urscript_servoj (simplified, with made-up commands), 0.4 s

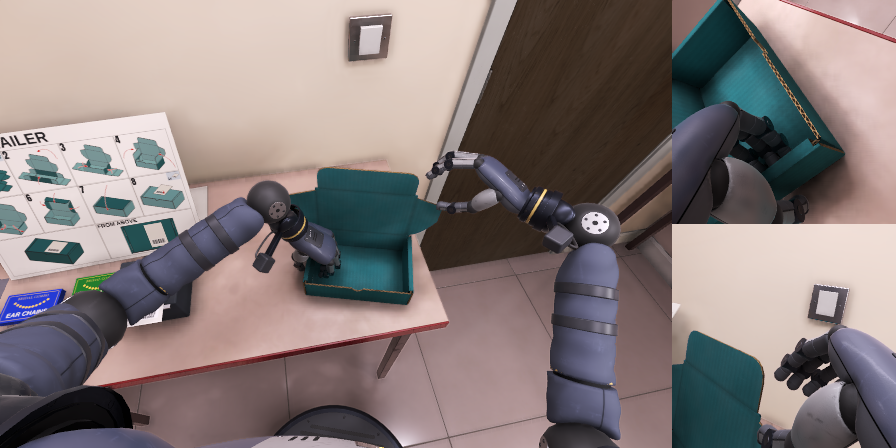R joints 13 13 5 103 84 -67 -32, 530 -113 227, 15 78 -61, 64 39 66, 42, tips 15 18 124, 21 76 126, 5 75 126, -13 76 121, -28 78 109. L joints 28 30 -45 98 58 -79 -48, 445 113 22, 4 20 -98, 0 98 20, 32, tips 15 -23 124, 21 -70 125, 4 -70 125, -13 -71 121, -28 -73 109. Torso joints 810. Base. Head 9 54. Camera 120 11 662, 58 9 -81, 15 -99 0
right: servoj([0.2213, 0.2210, 0.0837, 1.7949, 1.4626, -1.1734, -0.5612])
right: rq_move(143)
right: set_thumb([0.015, 0.018, 0.124])
right: set_index([0.021, 0.076, 0.126])
right: set_middle([0.005, 0.075, 0.126])
right: set_ring([-0.013, 0.076, 0.121])
right: set_little([-0.028, 0.078, 0.109])
left: servoj([0.4844, 0.5242, -0.7830, 1.7166, 1.0106, -1.3713, -0.8432])
left: rq_move(171)
left: set_thumb([0.015, -0.023, 0.124])
left: set_index([0.021, -0.070, 0.125])
left: set_middle([0.004, -0.070, 0.125])
left: set_ring([-0.013, -0.071, 0.121])
left: set_little([-0.028, -0.073, 0.109])
set_torso([0.810])
set_base([0.000, 0.000, 0.0000])
set_head([0.1494, 0.9500])

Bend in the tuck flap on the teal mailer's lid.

right: servoj([0.2412, 0.2178, -0.1085, 1.7193, 1.5750, -0.9663, -0.8041])
right: rq_move(144)
right: set_middle([0.004, 0.076, 0.125])
left: servoj([0.4811, 0.5178, -0.7927, 1.6966, 0.9971, -1.3628, -0.8493])
left: rq_move(150)
left: set_index([0.021, -0.086, 0.128])
left: set_middle([0.005, -0.070, 0.125])
left: set_ring([-0.013, -0.070, 0.121])
